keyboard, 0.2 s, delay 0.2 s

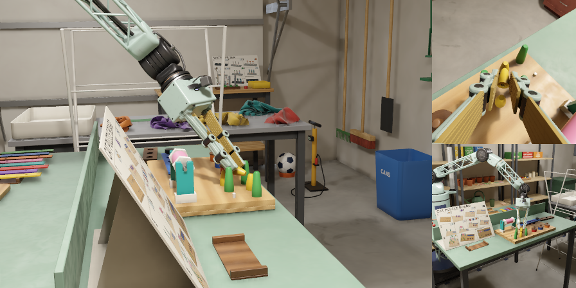R 33 305 1247, 55 75 -37, -56 0 -83, 22. Base. Camera 396, 0 20 98, 100 2 0

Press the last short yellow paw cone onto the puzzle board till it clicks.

> r6 x22
